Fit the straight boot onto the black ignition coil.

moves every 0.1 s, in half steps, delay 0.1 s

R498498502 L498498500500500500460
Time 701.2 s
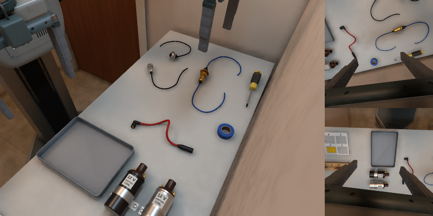C549 R439584329500600500561500579128e368531285 L537590389500600500561500580128e515534471

L493508491500500500460
L486526475500498498460
L476550454498496496460
L468570434495492492460
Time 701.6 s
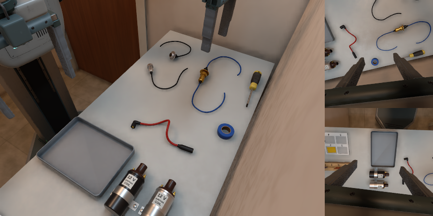C549 R440583329500600500561500579128e368531285 L536592387500600500560500580073e516535470

L463580421493488491500
L459586417491488489500e503524440
L459586417491488489500
L459584417491488487500
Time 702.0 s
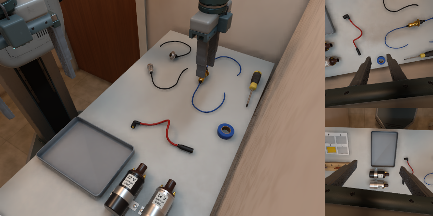C549 R440584329500600500561500579128e368531285 L530607372506600497554499584047e517539461

L461586419491486489500
L461588419491486489500
L463592423491486489500e489536421
L466596427493488487500
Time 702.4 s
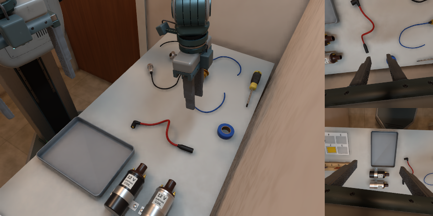C549 R440583329500600500561500579128e368531285 L523624357514599493547500588047e516544448

L471600436493488487500
L473606446493490489500
L481598463493492491500
L488584481e495546462
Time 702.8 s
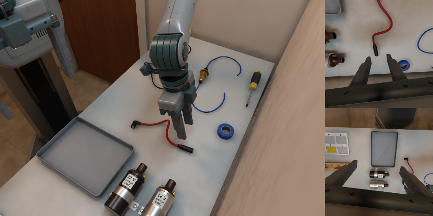C549 R439583329500600500561500579128e368531285 L518643346522597491540499592047e514552434

L495554492498498498500
R498498502 L498526500
hold
hold
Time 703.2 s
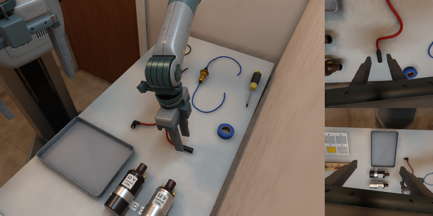C549 R439584329500600500561500579128e368531285 L517652344524597490539500592047e513558430

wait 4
L498496504
hold
hold
L500496502
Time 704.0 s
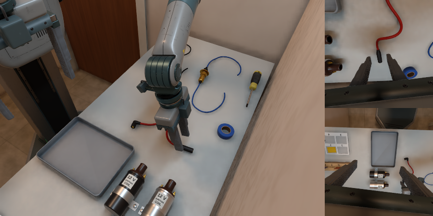C549 R439584329500600500561500579128e368531285 L516652344524597490539500592047e513558430

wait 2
L500512502
L502526502
L504538502
L502538502
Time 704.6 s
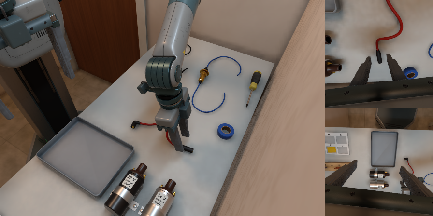C549 R439583329500600500561500579128e368531285 L517654344524597490539500592047e513559430

L500530502
L498520502
L498510502
L500504502
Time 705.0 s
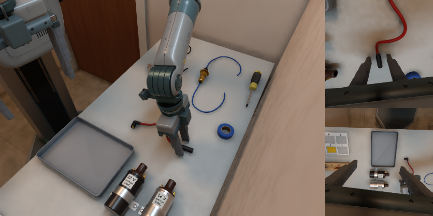C549 R439584328500600500561500579128e368531285 L517660344524597490539500592047e513563429

hold
L500498502498498500489
hold
L498498502
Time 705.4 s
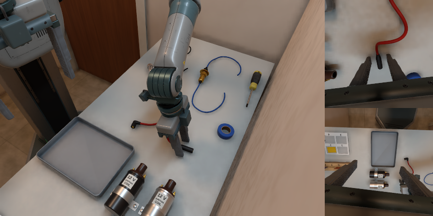C549 R439584329500600500561500579128e368531285 L517661344524597490539500592047e513564429

hold
L498498502500500500464
hold
hold
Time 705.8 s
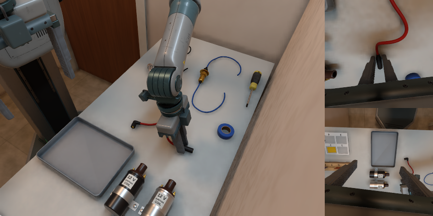C549 R439584329500600500561500579128e368531285 L517661344524597490538501592015e514564429

hold
hold
hold
L494482500500508498500
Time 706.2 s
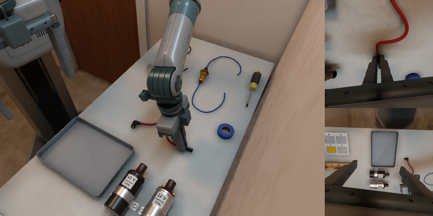C549 R439584329500600500561500579128e368531285 L517661344523597490538500592010e514564429

L490466501500518498500
L486462501500530500500
L486470503500538502500e505484518
L486478503500544500500
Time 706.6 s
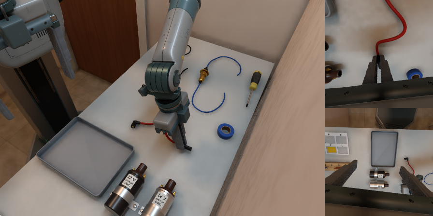C549 R439584328500600500561500579128e368531285 L516657344523596488547500588010e514561431

L486482501500544500500
L482486501500544500500
L480488502500544500500
L480490502500546500500
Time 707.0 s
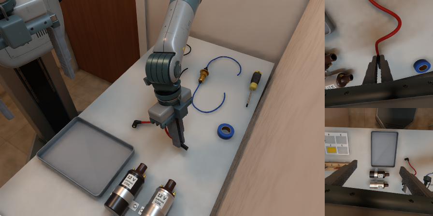C549 R439584329500600500561500579128e368531285 L513653344519597482569500572010e515559435

L478492502500546502500
L478492502500544502500e505504512
L478494502500544500500
L478496500500544500500
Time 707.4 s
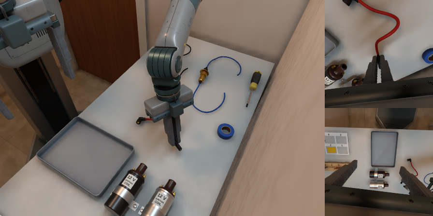C549 R439584329500600500561500579128e368531285 L510652344513597478585500553010e517560438

L478498500500546500500
L478498500500546500500
L478498500500544500500
L478498500500544500500
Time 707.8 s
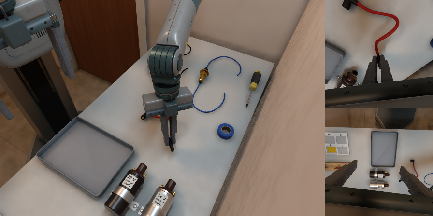C549 R439584329500600500561500579128e368531285 L506652343506597475597500523010e518561440

L478498498500544500500e500508496
L480500498500544500500
L480500496500544500500
L480502496500546500500
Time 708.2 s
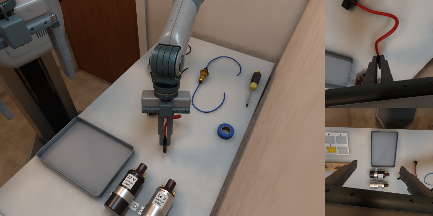C549 R439584329500600500561500579128e368531285 L503652343499597475600500499010e518563440

L479502494500546500500
L481502492500544500500
L481504490500542500500
L479508484500536500500
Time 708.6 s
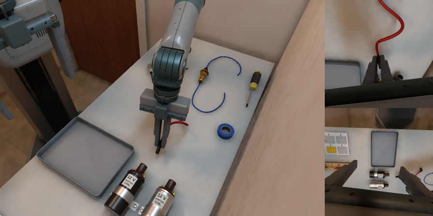C549 R439584329500600500561500579128e368531285 L499653341491597476594500467010e518566439

L478510478498528500500
L483508483500516500500
hold
hold
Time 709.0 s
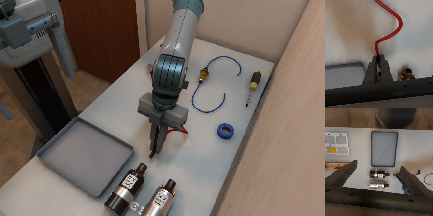C549 R439584328500600500561500579128e368531285 L495655338487597479587501450010e517570435

hold
hold
L494498495498502500500
L489498485e493498483
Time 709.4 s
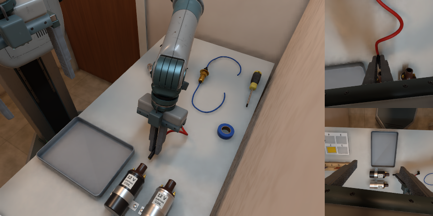C549 R439583329500600500561500579128e368531285 L495655338487597479586501449010e516570434

L486498479
L486496479
L489498483
L489498487
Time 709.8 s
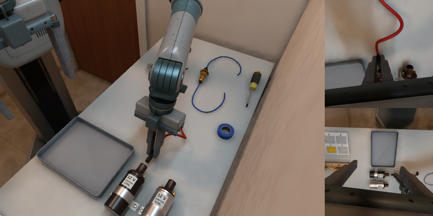C549 R439584328500600500561500579128e368531285 L493654334486597478586501449011e515569431

L491498489
L491496491
L491498491
L493498491
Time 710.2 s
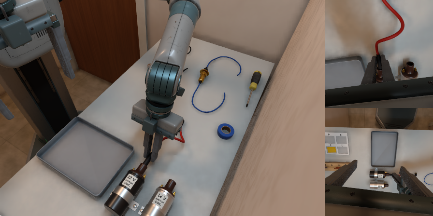C549 R439584329500600500561500579128e368531285 L491654332486597478586501449014e514570428

L493498491
L493498491
L493498493
hold
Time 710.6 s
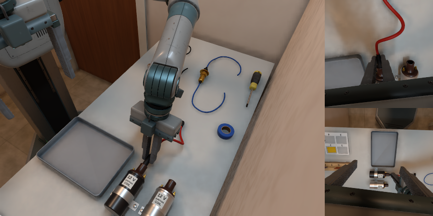C549 R439583329500600500561500579128e368531285 L491654330487597479586501449015e513570426

hold
L489498487
L486498479
L482498473
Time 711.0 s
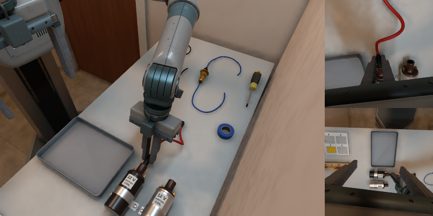C549 R440583329500600500561500579128e368531285 L490654330487597479586501449015e513570426

L482498473
L480498472
R498500500 L479498468
R496500496 L477498464
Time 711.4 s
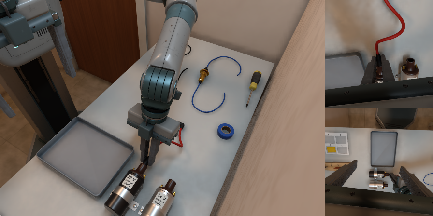C549 R440583330500600500561500579128e369531285 L490654328487597481586501449015e511570423

L475498464
R493500493 L477498468
L479498470
hold
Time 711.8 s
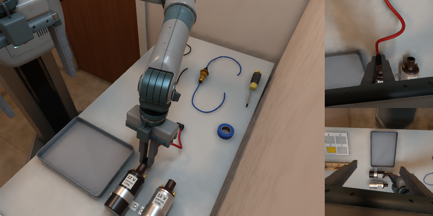C549 R440583329500600500561500579128e368531285 L489654327488598482586501449015e510570421

hold
hold
L484498477
L491498489
L496498498e512502521
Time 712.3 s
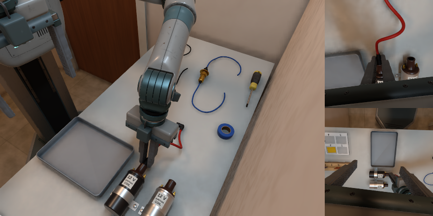C549 R440583329500600500561500579128e368531285 L489654327488598482586501449015e510570420

L500498506
L501498508
L503496512
L505496512
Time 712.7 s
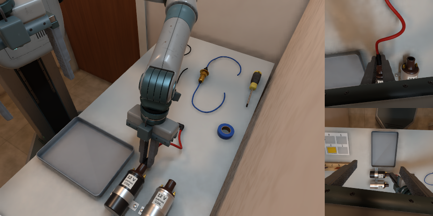C549 R439584328500600500561500579128e368531285 L489655327487597479586500449015e511570423

R500498506
L505496514
hold
hold
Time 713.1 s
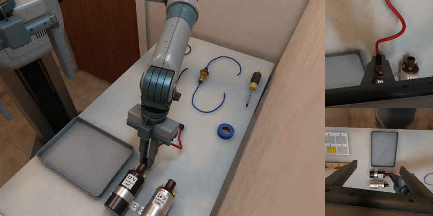C549 R439584328500600500561500579128e368531285 L489655327486597478586500449015e512570425

L505496514500500500531
hold
hold
R498498502 L498496502
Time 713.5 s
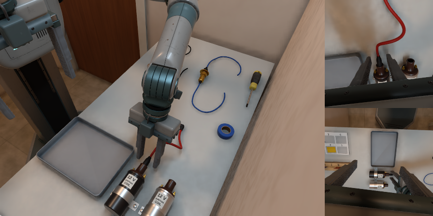C549 R440583329500600500561500580128e369531285 L490654329486596477586500449046e513570427

hold
R496500496 L496484498
L500464504
L505438512
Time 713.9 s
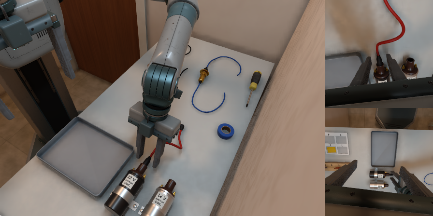C549 R439584329500600500561500579128e368531285 L490654329486596478586500449046e513570426

L510422521
L514410527e506450526
L514408529e504446526
R498498502 L512422527
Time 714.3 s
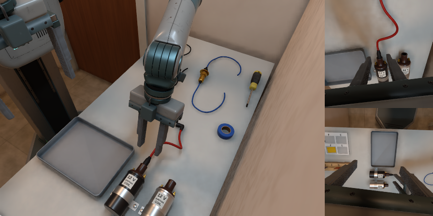C549 R440584329500600500561500579128e368531285 L492639332486596477586500449046e514563430

L510442523
L505466514
L503484508
hold
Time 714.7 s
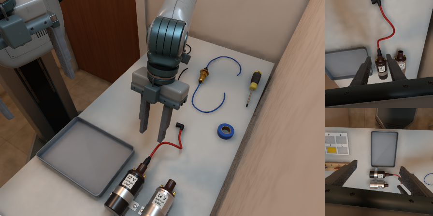C549 R439584329500600500561500579128e368531285 L493629335486596477586500449046e514556434

hold
hold
hold
hold
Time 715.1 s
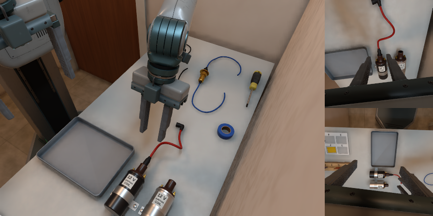C549 R439584329500600500561500579128e368531285 L493629335486596477586500449046e515556435

hold
hold
hold
hold
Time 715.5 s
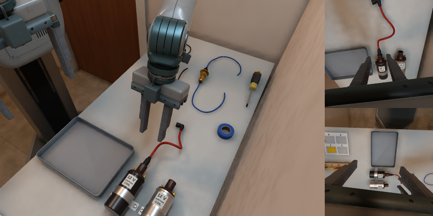C549 R439584329500600500561500579128e368531285 L493629335486596478586500449046e515556435

done
